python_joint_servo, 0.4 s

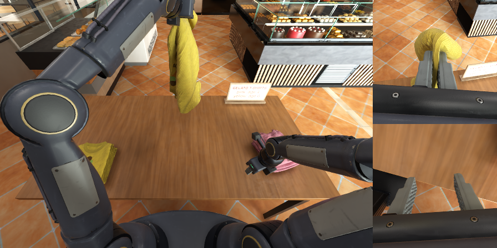R joints -9 7 -23 133 -30 30 -14, 330 -288 983, 15 0 -99, 38 -92 6, 51. L joints -27 33 12 48 -48 45 24, 677 13 1454, 90 -23 -36, -24 -97 0, 6. Torso joints 581. Base. Head 0 49. Camera 51 -1 1592, 66 0 -75, 0 -100 0
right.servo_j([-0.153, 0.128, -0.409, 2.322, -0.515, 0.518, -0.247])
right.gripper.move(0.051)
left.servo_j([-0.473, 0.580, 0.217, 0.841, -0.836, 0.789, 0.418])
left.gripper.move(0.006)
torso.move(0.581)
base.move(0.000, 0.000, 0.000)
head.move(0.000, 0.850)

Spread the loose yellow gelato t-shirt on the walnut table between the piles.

head.move(0.002, 0.850)
